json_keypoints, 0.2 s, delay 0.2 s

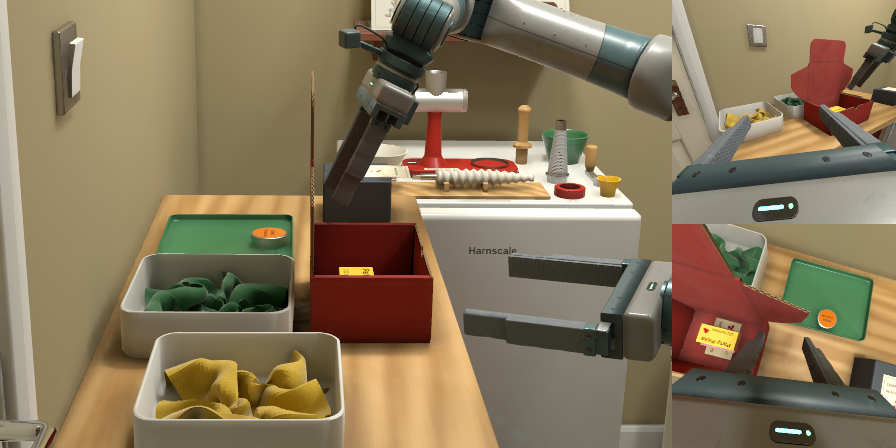R 648 -293 123, 43 -8 -90, -17 -98 0, 70. L 632 186 140, 71 -70 -7, -69 -71 11, 128. Base. Camera 1123 1144 544, -30 -91 -30, -95 31 1
{"right": {"points": [596.4, -283.7, 230.6, 655.8, -248.5, 122.5, 640.1, -337.3, 122.6]}, "left": {"points": [547.1, 270.3, 148.5, 581.2, 133.5, 147.9, 683.6, 239.2, 131.9]}, "base": [0.0, 0.0, 0.000]}

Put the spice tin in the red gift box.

{"right": {"points": [619.8, -394.0, 214.9, 664.1, -350.3, 102.8, 660.8, -440.4, 102.6]}, "left": {"points": [546.8, 269.7, 148.6, 581.0, 132.9, 148.0, 683.3, 238.7, 132.2]}}
